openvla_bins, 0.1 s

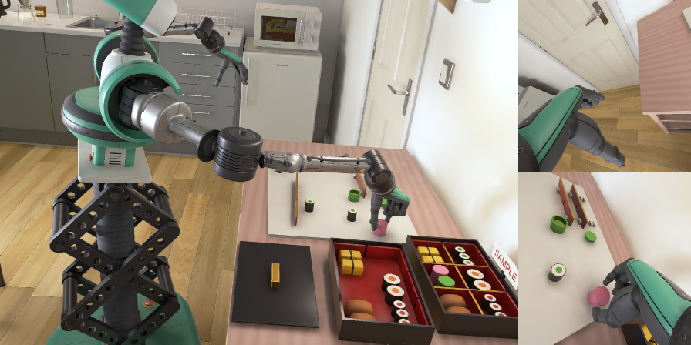R 321 129 1280, -6 90 43, 72 -26 64, 29, tips 15 17 124, 15 78 126, 6 44 72, -10 41 62, -22 40 56. L -103 -331 1794, -7 90 43, -87 16 -46, 96, tips 15 12 123, 21 -106 124, 4 -106 125, -13 -107 122, -28 -104 102. Base. Camera 689, 7 -90 -43

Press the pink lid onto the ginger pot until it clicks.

126 125 124 128 128 128 77 128 128 128 128 127 128 128 128 128 128 128 129 128 128 128 128 128 128 128 128 128 255 128 128 128 128 128 128 128 128 128 128 128 128 128 128 128 128 128 128
